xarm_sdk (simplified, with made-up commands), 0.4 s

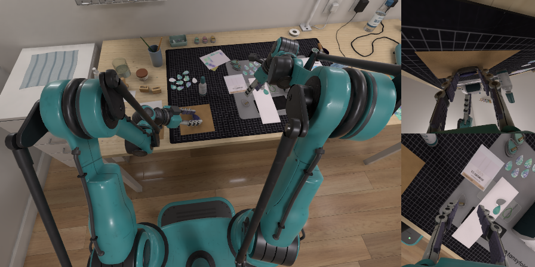R 596 -309 845, 22 11 -97, 48 -88 0, 48. L 532 -40 774, 32 -73 -61, 92 40 0, 49. Camera 39 -9 1513, 48 -6 -88, -12 -99 0
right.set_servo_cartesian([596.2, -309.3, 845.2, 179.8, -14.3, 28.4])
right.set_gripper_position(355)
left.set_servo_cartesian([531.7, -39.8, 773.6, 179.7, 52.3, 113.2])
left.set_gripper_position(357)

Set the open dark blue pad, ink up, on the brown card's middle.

right.set_servo_cartesian([599.3, -337.6, 880.0, 179.8, -34.6, 27.7])
left.set_servo_cartesian([531.8, -39.8, 771.0, 179.6, 52.0, 113.0])
left.set_gripper_position(317)
